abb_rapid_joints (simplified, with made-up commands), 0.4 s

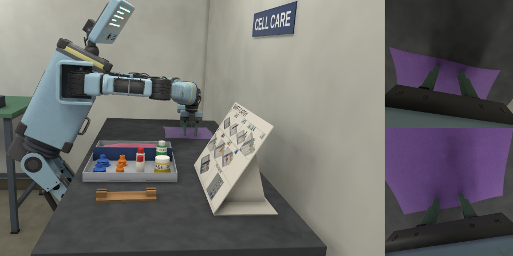R joints 114 12 -99 64 93 -81 -29, 604 -74 21, -1 0 -100, 99 -17 0, 46. L joints 106 15 -84 56 -100 88 -60, 640 133 22, 0 0 -100, 98 -18 0, 46. Torso joints 414. Base. Camera 94 -1783 462, 28 93 -22, 96 -28 5
T_ROB_R: MoveAbsJ [113.8,12.1,-99.2,63.7,92.6,-80.8,-28.6], v10, fine, tool0;
T_ROB_R: g_MoveTo 45.8;
T_ROB_L: MoveAbsJ [106.5,14.8,-83.6,55.6,-100.0,88.2,-59.9], v10, fine, tool0;
T_ROB_L: g_MoveTo 46.4;
Set_torso [413.5];
Set_base [0.0,0.0,0.0];

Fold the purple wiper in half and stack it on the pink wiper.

T_ROB_R: MoveAbsJ [112.7,11.8,-99.3,62.9,91.9,-80.0,-29.0], v30, fine, tool0;
T_ROB_L: MoveAbsJ [105.6,14.6,-83.8,54.9,-100.4,87.3,-60.3], v30, fine, tool0;
Set_base [-0.2,-0.1,0.0];
